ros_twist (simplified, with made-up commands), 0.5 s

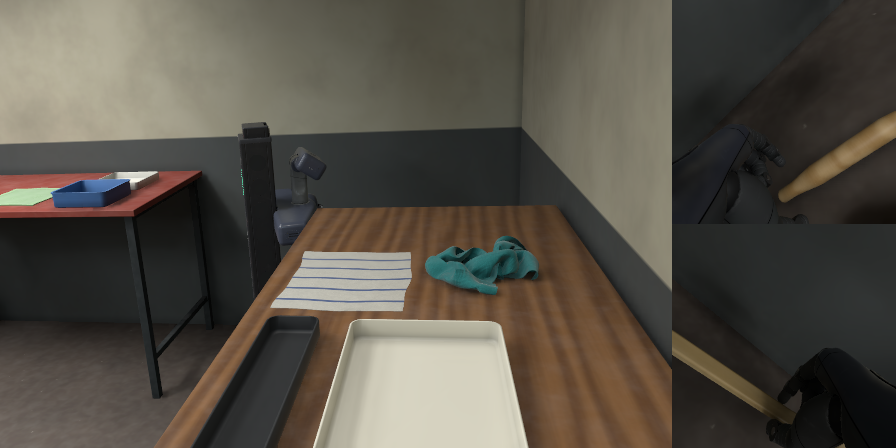R 573 -109 331, 0 0 -100, 97 -26 0, 10, tips 15 30 124, 15 64 125, 7 45 63, -10 43 56, -22 41 51. L 484 -15 110, 0 0 -100, -89 46 0, 37, tips 15 -11 124, 15 -82 125, 7 -44 75, -10 -40 66, -21 -39 59. Base. Camera -200 -2253 1351, 15 95 -28, 98 -17 -6

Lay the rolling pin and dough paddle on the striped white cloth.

right_twist: {linear: {x: 0.000, y: 0.000, z: 0.000}, angular: {x: 0.00, y: 0.00, z: 0.00}}
right_gripper: {position: 0.000}
right_thumb: {thumb_x: 0.000, thumb_y: 0.000, thumb_z: 0.000}
right_index: {index_x: 0.000, index_y: 0.000, index_z: 0.000}
right_middle: {middle_x: 0.000, middle_y: 0.000, middle_z: 0.000}
right_ring: {ring_x: 0.000, ring_y: 0.000, ring_z: 0.000}
right_little: {little_x: 0.000, little_y: 0.000, little_z: 0.000}
left_twist: {linear: {x: -0.011, y: -0.156, z: -0.098}, angular: {x: 0.00, y: 0.00, z: 0.00}}
left_gripper: {position: 0.038}
left_thumb: {thumb_x: 0.000, thumb_y: 0.000, thumb_z: 0.000}
left_index: {index_x: 0.000, index_y: 0.000, index_z: 0.000}
left_middle: {middle_x: 0.000, middle_y: 0.000, middle_z: 0.000}
left_ring: {ring_x: 0.000, ring_y: 0.000, ring_z: 0.000}
left_little: {little_x: 0.000, little_y: 0.000, little_z: 0.000}
cmd_vel: {linear: {x: 0.000, y: 0.000}, angular: {z: 0.000}}
